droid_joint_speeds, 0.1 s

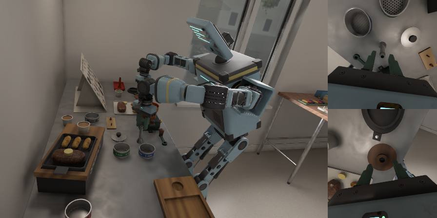R joints 98 76 -78 114 -95 88 -79, 425 -406 60, 0 0 -100, -90 -44 0, 56. L joints 126 26 -108 82 -78 79 -90, 571 152 99, 0 0 -100, 60 -80 0, 36. Torso joints 429. Base. Camera 858 1019 637, -37 -83 -43, -93 33 16

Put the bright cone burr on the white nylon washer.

[0.00, 0.00, 0.00, 0.01, 0.00, 0.00, 0.00, 0.49, -0.09, 0.00, -0.03, 0.02, -0.07, -0.09, 0.02, 0.67, 0.000, 0.000, 0.000, 0.00]
